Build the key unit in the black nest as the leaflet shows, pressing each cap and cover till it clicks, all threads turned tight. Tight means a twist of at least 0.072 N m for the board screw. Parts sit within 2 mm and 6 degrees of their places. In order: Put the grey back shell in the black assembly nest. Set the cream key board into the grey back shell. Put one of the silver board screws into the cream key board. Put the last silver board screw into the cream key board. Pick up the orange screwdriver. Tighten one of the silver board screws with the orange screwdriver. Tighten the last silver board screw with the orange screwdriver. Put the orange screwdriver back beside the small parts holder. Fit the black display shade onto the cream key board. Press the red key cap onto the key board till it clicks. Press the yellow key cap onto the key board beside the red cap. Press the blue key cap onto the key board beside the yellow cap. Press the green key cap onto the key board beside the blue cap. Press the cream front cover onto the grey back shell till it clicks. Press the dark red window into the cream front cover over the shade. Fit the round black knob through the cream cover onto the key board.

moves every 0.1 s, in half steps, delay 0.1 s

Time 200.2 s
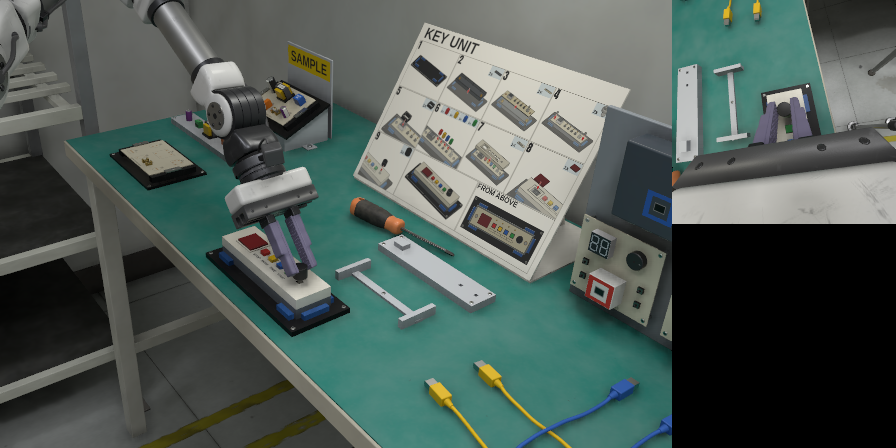C529 R497634457541574446420500440018e417546542

R500518500
R500520500
R500522500502500501500
R500526500
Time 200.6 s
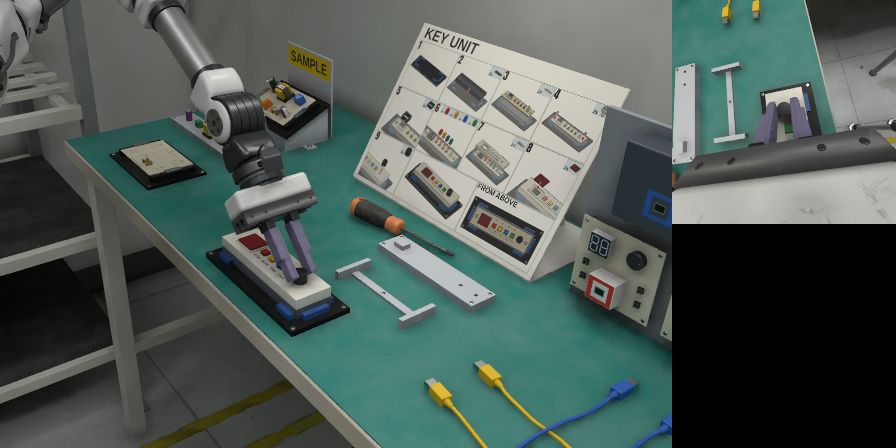C529 R497636457542573446420501440018e418547542

hold
hold
R500514500
R500504500504500505510
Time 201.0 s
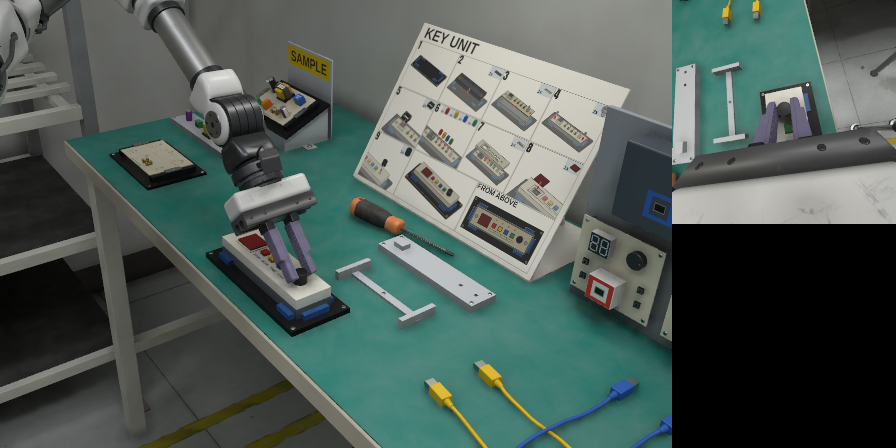C529 R497636457542573446420501440018e418547542

R500502500
hold
hold
hold
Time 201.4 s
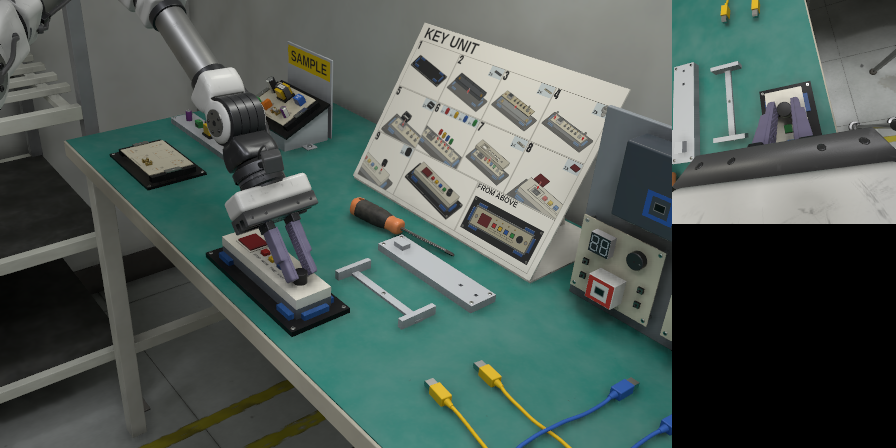C529 R497636457541574447420501440028e418547542

hold
hold
hold
R502488501
R499476502500500500503
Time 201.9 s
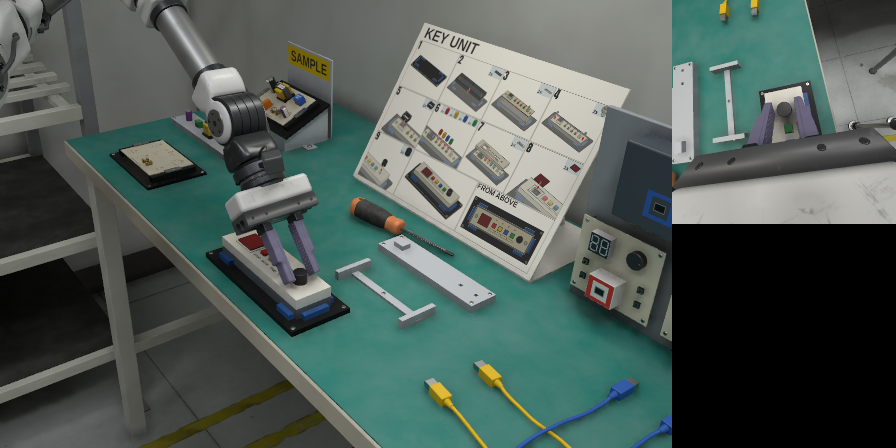C529 R497636457541574447420501440028e418546542

R490466510
R481462524500500500509
R467454541
R455448552498500499515
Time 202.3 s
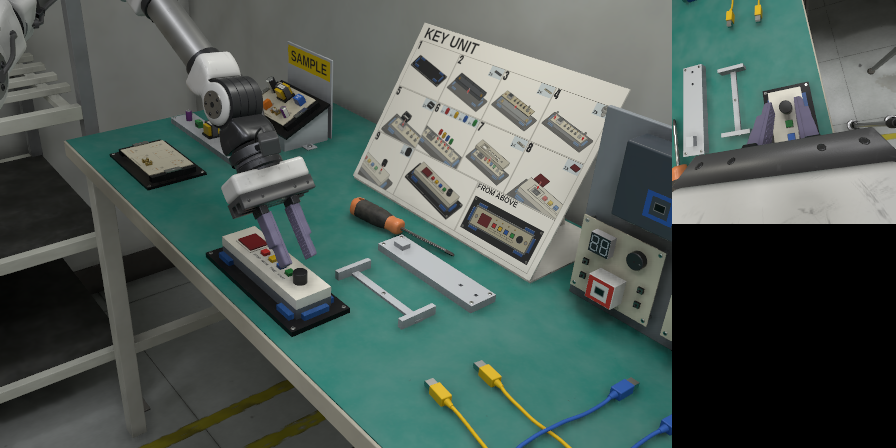C529 R494629460541575447420501440034e407544543

R446444558
R442442557500500500505
R443446551
R450454541
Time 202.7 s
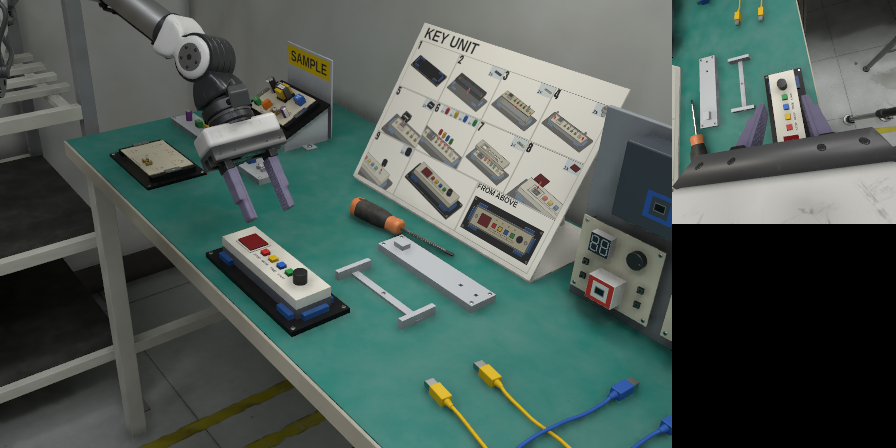C529 R482616472541574447420501439048e380547544

R464468531
R478480519
R490492508
hold
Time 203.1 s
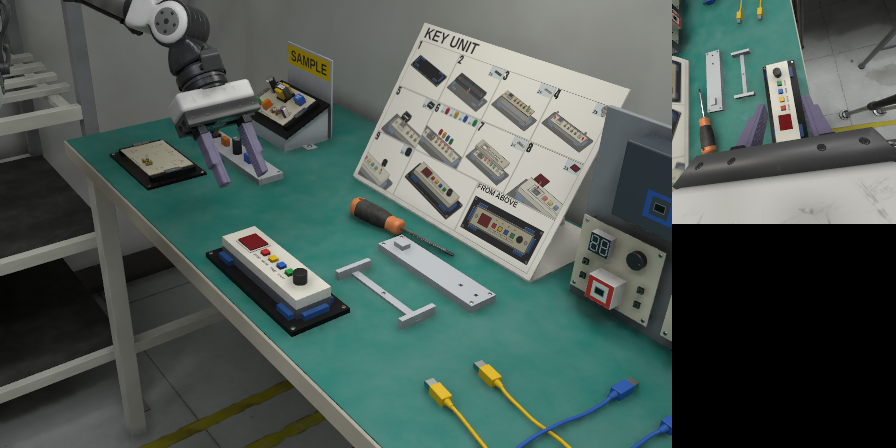C529 R475610478541574447420501440048e369549541

hold
hold
hold
hold
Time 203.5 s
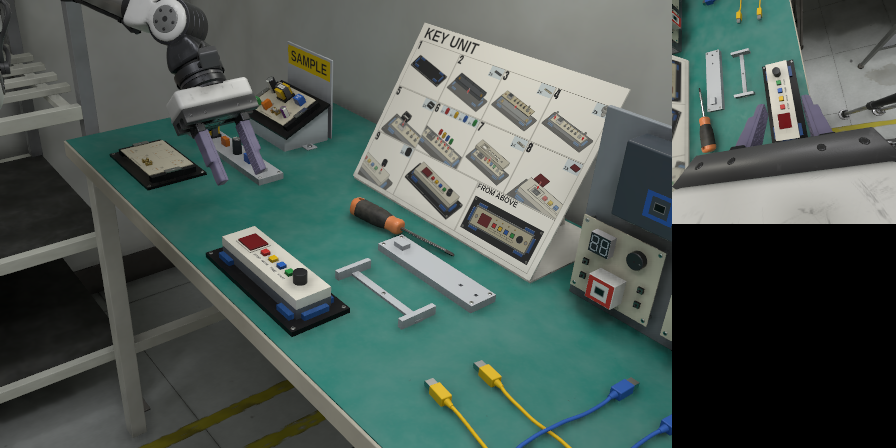C529 R475610478541574447420501440048e370549542

hold
hold
hold
hold
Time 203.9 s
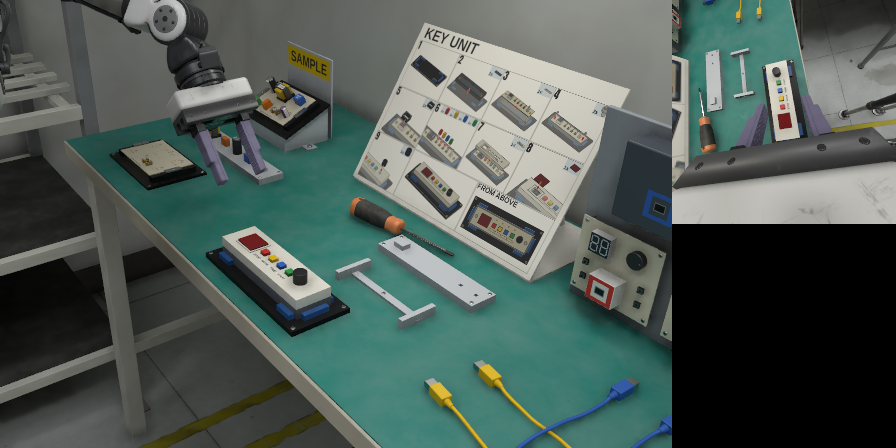C529 R475610478541574447420501440048e370549542

done
